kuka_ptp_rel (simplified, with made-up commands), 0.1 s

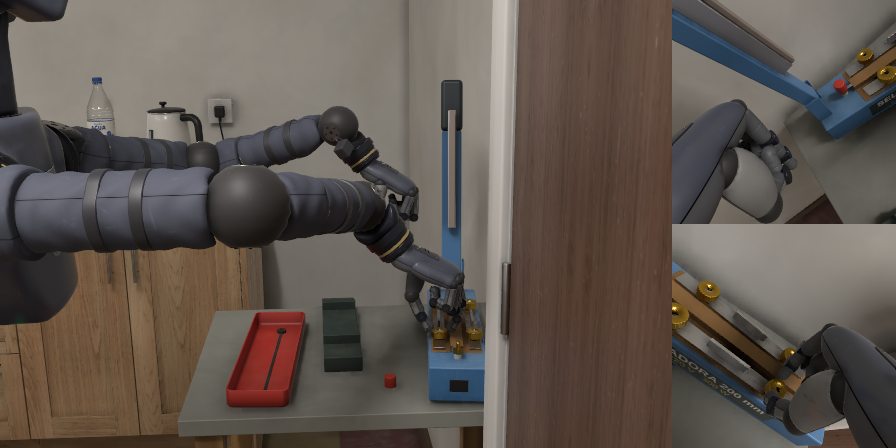R joints 93 18 -104 80 -126 68 -98, 671 -58 83, 5 -1 -100, 99 -15 6, 8, tips 20 33 122, 15 65 124, 6 45 63, -10 42 56, -22 41 51. L joints 73 42 -59 83 61 -73 21, 669 239 151, 0 0 -100, -97 24 0, 0, tips 21 -44 80, 18 -47 124, 6 -43 74, -10 -40 66, -23 -38 59. Torso joints 675. Base. Camera 376 -1162 525, 12 96 -24, 99 -13 -2

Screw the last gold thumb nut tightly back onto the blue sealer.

R: PTP_REL {A1 -0.05, A2 1.97, A3 0.08, A4 -0.31, A5 4.40, A6 -6.52, A7 -12.24}
R: GRIP(8.3)
L: PTP_REL {A1 0.03, A2 -0.12, A3 -0.03, A4 -0.20, A5 -0.01, A6 0.01, A7 -0.07}
